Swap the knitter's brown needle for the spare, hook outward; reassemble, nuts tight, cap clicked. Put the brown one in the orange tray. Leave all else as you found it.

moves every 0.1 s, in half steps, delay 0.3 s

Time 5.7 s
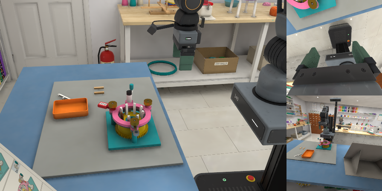C531 R533588452499600499491501600094e611511471

hold
B500500505
B500500518
B500500530
R501500498 B500500531
B501500518
R499500502 B507500505
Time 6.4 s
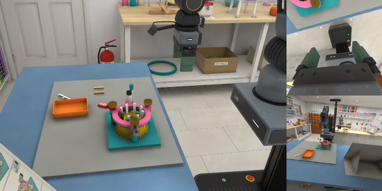C531 R534588447499600499487501599094e612511470

B519500498
B534500498
B547500499
B556500500
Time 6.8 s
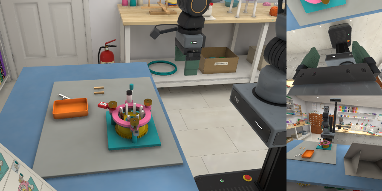C531 R534587443499600499483500599094e611511468

B560500500
B560500500
B555500501
B546500501
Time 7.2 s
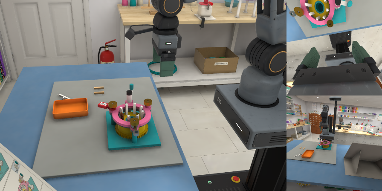C531 R514588440499600499484501599094e593511465

B533500500
B518500500
hold
hold
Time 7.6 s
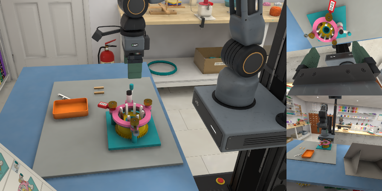C531 R491588436500600499484501599094e568511461

hold
hold
R499500502500518500460
R502502507500542500460
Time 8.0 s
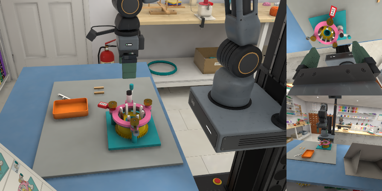C531 R490588436499600499484501599094e566511461

R501510511500570500460
R502516513500590500460
R502522513500600500460
R501522515500602500460
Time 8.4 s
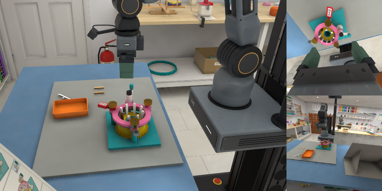C531 R490588436499600499504501600087e567511461

R501524515501602498466
R502524513500602500500
R502526513502602501500
R504526514502600501500
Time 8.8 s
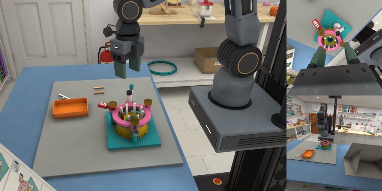C531 R490593440500600499575500566047e566511461

R502526513500590500500
R502528511500574500500
R500526506500546500500
R501524503
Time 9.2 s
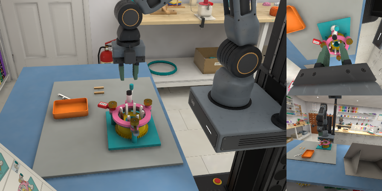C531 R491599443500600500600500502031e564512462

R500514500
hold
hold
hold
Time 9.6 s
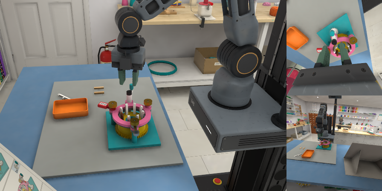C531 R491603444500600500598500481031e563512461

R500512500
R500524500
R502534501
R501534503
R501530503
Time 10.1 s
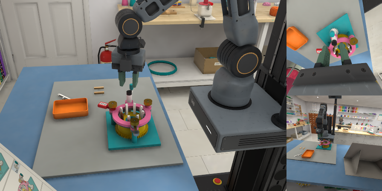C531 R491605443500600500598500482031e562512461

R500526500
R500514500
hold
hold
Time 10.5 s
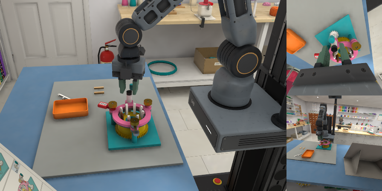C531 R491612444500600500598500482031e558514460

R500500500500502500470
hold
hold
hold
hold
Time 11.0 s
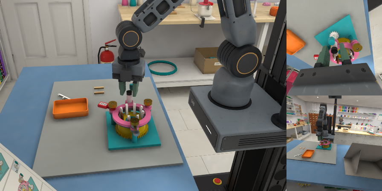C531 R491613444500600500598500481031e558514460

hold
hold
hold
hold
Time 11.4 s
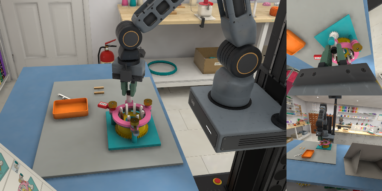C531 R491613444500600500598500481017e558514460

hold
R500496500
R500490500
R500480500
R499472502
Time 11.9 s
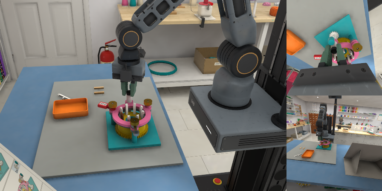C531 R491613444500600500598500481017e558514460

R495458515500504500500
R489446532500512500500
R482458559500522500500
R475486585502530501500
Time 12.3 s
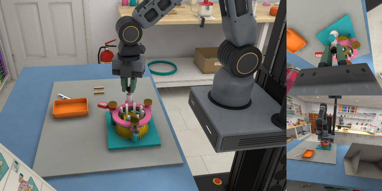C531 R490607445500600500598500480017e561513461

R471512596503534499500
R471528596500536500500
R472544588500534500500
R477560581502530501500
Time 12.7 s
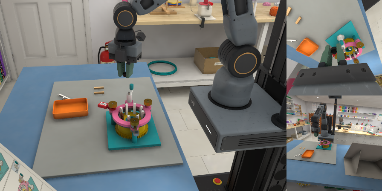C531 R486603460500600500592500461017e560513465

R479574567502524501500
R484586554502520501500
R489594538502514501500
R494594523500508500500
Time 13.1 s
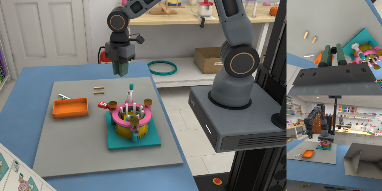C531 R480614477500600500581500442017e550517470

R496578511
R499558504
R500538500
R503524499501500503514
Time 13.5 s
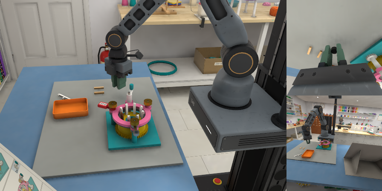C531 R479632483501600500577499436017e539524474

hold
R500502500500500500500
hold
R500500500
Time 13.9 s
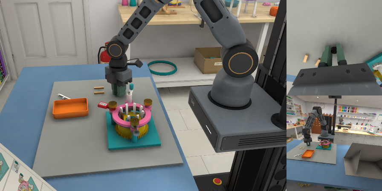C531 R479638483499600500577501436021e536526474

hold
hold
hold
R500488500
R501470498
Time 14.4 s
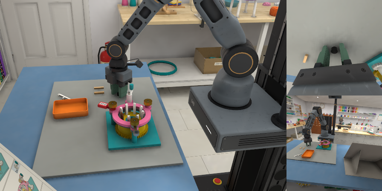C531 R479638483500600500577500436031e536526474

R504438489500496500500
R506414477500492500500
R513406456500484500500
R517410438500478500500
R521418425500472500500
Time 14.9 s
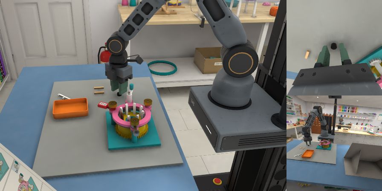C531 R479629482500600500578500438031e543521472

R524424417498470499500
R526430412498468499500
R527440410500466500500
R527472408501466498500
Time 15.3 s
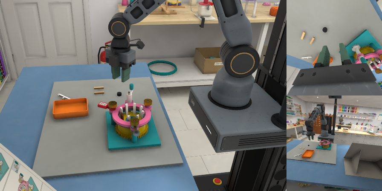C531 R483611468499600500588501452031e556514466

R526506412499468497500
R519540439498478499500
R510558472498488499500
R503548492
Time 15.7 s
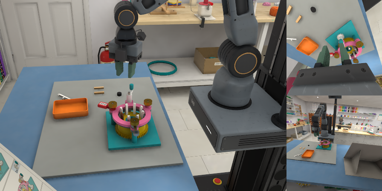C531 R488601452499600500596501471031e563512463

R501524498
R500506500
R500502500
hold
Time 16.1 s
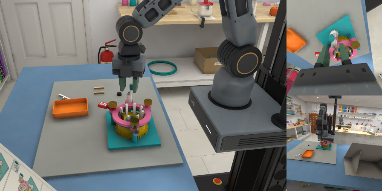C531 R491610444500600500598500481031e559513461

hold
R500512500
R500526500
R500532500
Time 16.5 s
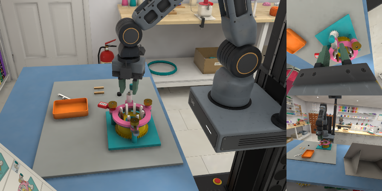C531 R491611444500600499598500481031e559513461

R502528501
R502518501
hold
hold
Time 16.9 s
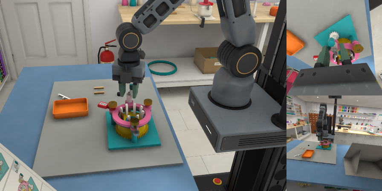C531 R491615444500600499598500481031e556514460

R500500500499500502470
hold
R500500500500500500500
hold
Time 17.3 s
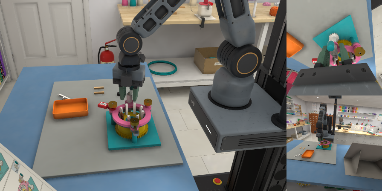C531 R491617444500600499598500481031e555515460

hold
hold
hold
hold
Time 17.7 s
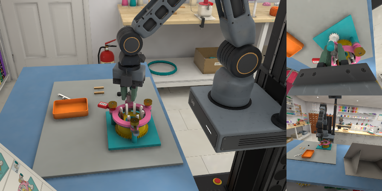C531 R491617444499600499598501481018e555515460

R500488500
R500476500
R500466500
R500464500
R500462500
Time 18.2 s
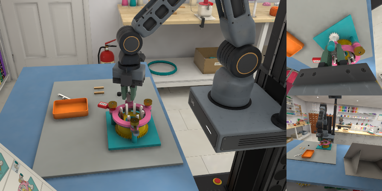C531 R491615444499600499598501481017e557514460

R499460502
R495458509492504504500
R492460518483508507500
R489492532473510510500
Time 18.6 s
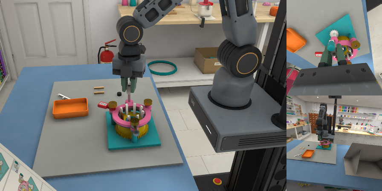C531 R491607444499600499598501481017e561513461

R485530539466512514500
R484556541464514513500
R484564541464514513500
R486568540466514514500
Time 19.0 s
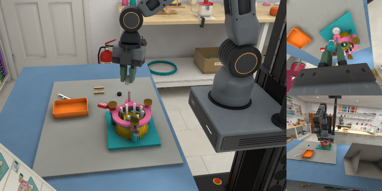C531 R489604448493599485597503476017e565512464

R486568540466512512500
R487568538467512510500
R486568535467510510500
R489560526476508509500
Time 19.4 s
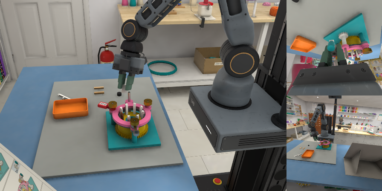C531 R485619458481589459593504464017e554515471

R494548517485506506500
R497532508493502502500
R499520502497500501513
R500510500500500500500
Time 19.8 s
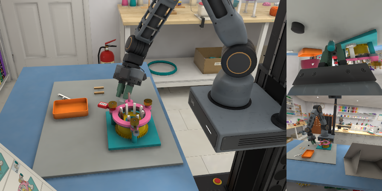C531 R483632464473579445591502458017e542522478

hold
hold
hold
hold
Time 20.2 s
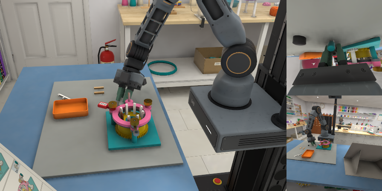C531 R483634464473578444591501458017e540524480

hold
hold
R505480510
R511458518501500498508
R514434507504504495500
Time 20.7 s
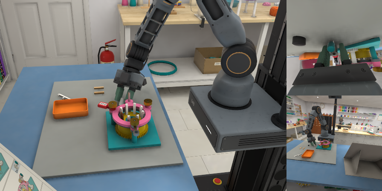C531 R483635464473579444591501458030e540524479

R518422485510508489500
R526424462517516481500
R535438448524522474500
R541454442527524471500
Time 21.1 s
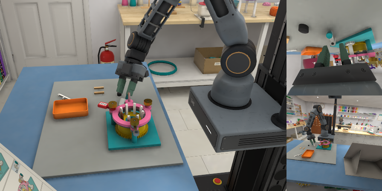C531 R486623465475581448590499455030e551517476

R542464440527526471500
R543470441528530474500
R543474441531530477500
R543480441533532477500
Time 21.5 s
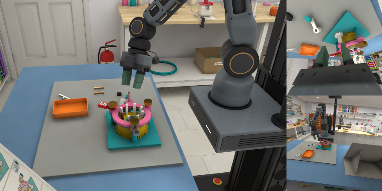C531 R493613455483592464582493443038e563512469

R541490442531532479500
R533510454526526486500
R524526468518518489500
R514526484508510494500
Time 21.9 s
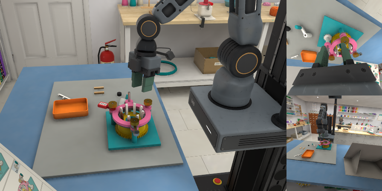C531 R503608441495599491564496423038e573510464

R504516495503504497500
R502506501
hold
hold
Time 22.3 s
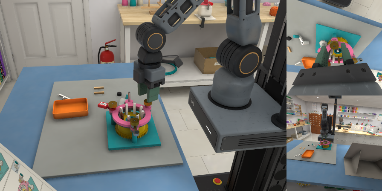C531 R507612436499600500557501418038e569511461

hold
R500508500
R500516500
R500520500
R500516500498500499500
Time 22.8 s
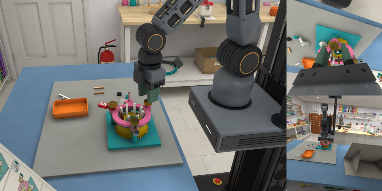C531 R507612436500600500557500418038e569511461

R500510500
hold
hold
R500500500499500502462
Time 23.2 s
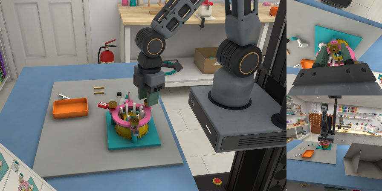C531 R507616436500600500557500418038e567511460

hold
hold
hold
hold
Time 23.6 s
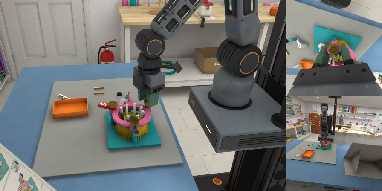C531 R506616436499600499557500418038e567511460

hold
R502498501
hold
hold
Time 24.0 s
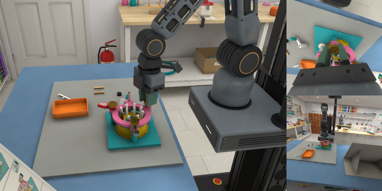C531 R506616436499600499557500418025e567511460

R502498501501450498500
R502498501501400498500
R502498501500376500500
R500498500500376500500
R500498500501376498500
